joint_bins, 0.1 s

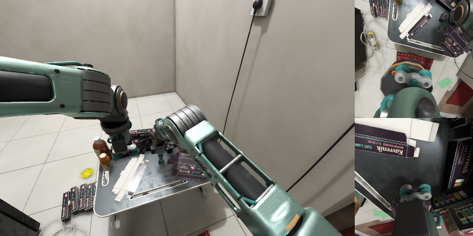R joints 107 -18 -6 64 -15 -42 -56, 642 -93 310, -2 0 -100, 99 -14 -2, 0. L joints 154 0 43 105 29 -52 16, 457 38 617, 0 0 -100, 0 -100 0, 40. Torso joints 159. Camera 133 -26 974, 76 -24 -60, -31 -95 0

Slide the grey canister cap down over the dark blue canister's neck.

138 131 134 135 132 125 143 0 128 128 128 128 128 128 128 255 128
